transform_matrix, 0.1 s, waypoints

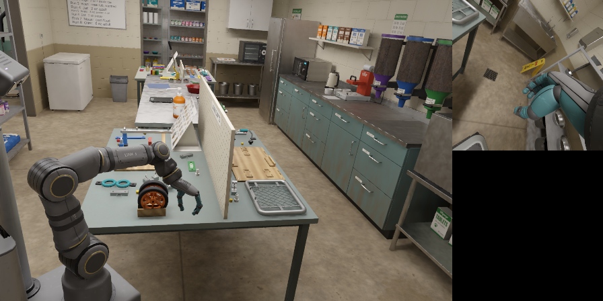R 375 -88 233, 0 0 -100, 45 -89 0, 31, tips 13 17 105, 18 61 105, 3 61 105. Base. Camera -278 -730 831, 73 57 -38, 64 -77 8
matrix: 0.895 0.447 0.000 0.375 0.447 -0.895 -0.004 -0.088 -0.002 0.004 -1.000 0.233; gripper: 0.031; thumb: 0.013 0.017 0.105; index: 0.018 0.061 0.105; middle: 0.003 0.061 0.105
base: 0.000 0.000 0.000

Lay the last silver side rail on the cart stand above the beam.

matrix: 0.895 0.447 0.000 0.375 0.447 -0.895 -0.004 -0.088 -0.002 0.003 -1.000 0.233; gripper: 0.032; thumb: 0.013 0.018 0.105
base: 0.067 -0.070 0.037
